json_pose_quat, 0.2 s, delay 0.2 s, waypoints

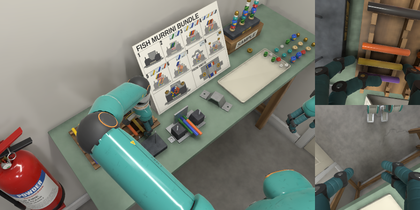R 362 -158 166, 0 0 -100, 0 100 0, 50, tips 0 -34 146, 12 33 147, -12 33 147. L 496 359 31, -1 -1 -100, 77 63 -1, 64, tips 0 73 146, 12 -30 147, -12 15 123. Base. Camera -33 358 933, 57 -6 -82, -11 -99 0
{"right": {"position": [0.362, -0.158, 0.166], "rotation": [0.000, 0.000, 1.000, 0.000], "gripper": 0.050, "thumb": [0.000, -0.034, 0.146], "index": [0.012, 0.033, 0.147], "middle": [-0.012, 0.033, 0.147]}, "left": {"position": [0.496, 0.359, 0.031], "rotation": [0.005, -0.428, -0.904, 0.006], "gripper": 0.064, "thumb": [0.000, 0.073, 0.146], "index": [0.012, -0.030, 0.147], "middle": [-0.012, 0.015, 0.123]}, "base": [0.000, 0.000, 0.000]}

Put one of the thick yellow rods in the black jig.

{"left": {"rotation": [0.005, -0.424, -0.905, 0.006], "gripper": 0.055, "thumb": [0.000, 0.066, 0.145], "index": [0.012, -0.025, 0.147]}}
